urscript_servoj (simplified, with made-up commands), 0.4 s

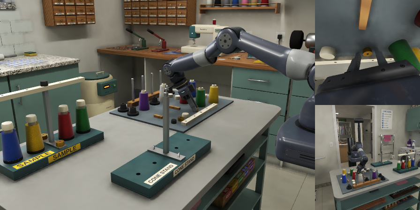R joints 8 81 29 -17 95 -33, 616 -142 828, -45 -23 -86, 46 -89 0, 44. Torso joints 522. Base. Camera -34 1047 1274, 56 -77 -31, -81 -59 -1
servoj([0.1362, 1.4128, 0.5068, -0.2977, 1.6608, -0.5762])
rq_move(154)
set_torso([0.522])
set_base([0.000, 0.000, 0.0000])

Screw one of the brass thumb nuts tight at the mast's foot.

servoj([0.1368, 1.4159, 0.5046, -0.2982, 1.6607, -0.5767])
rq_move(247)
set_base([0.000, 0.000, -0.0002])
